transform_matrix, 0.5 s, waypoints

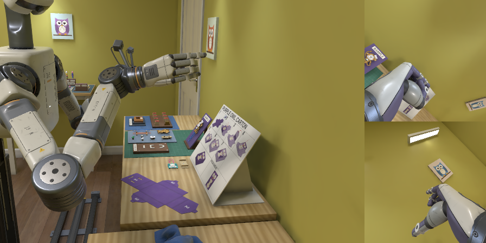R 561 -237 502, 92 38 5, 33 -86 37, 81, tips 15 -12 123, 18 106 124, 4 62 111, -13 68 117, -26 81 109. L 539 241 408, 42 -90 9, -90 -41 13, 0, tips 21 -44 81, 18 -48 125, 6 -44 74, -10 -40 66, -22 -39 60. Base. Camera 389 -1114 593, 17 94 -28, 99 -16 3
right matrix: -0.183 0.334 0.925 0.561 0.331 -0.865 0.378 -0.237 0.926 0.375 0.048 0.502; gripper: 0.081; thumb: 0.015 -0.012 0.123; index: 0.018 0.106 0.124; middle: 0.004 0.062 0.111; ring: -0.013 0.068 0.117; little: -0.026 0.081 0.109
left matrix: 0.081 -0.905 0.418 0.539 0.133 -0.406 -0.904 0.241 0.988 0.129 0.087 0.408; gripper: 0.000; thumb: 0.021 -0.044 0.081; index: 0.018 -0.048 0.125; middle: 0.006 -0.044 0.074; ring: -0.010 -0.040 0.066; little: -0.022 -0.039 0.060
base: 0.000 0.000 0.000

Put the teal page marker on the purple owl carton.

right gripper: 0.072; index: 0.016 0.106 0.124; middle: 0.006 0.043 0.074; ring: -0.010 0.041 0.066; little: -0.021 0.039 0.060
left thumb: 0.021 -0.045 0.081
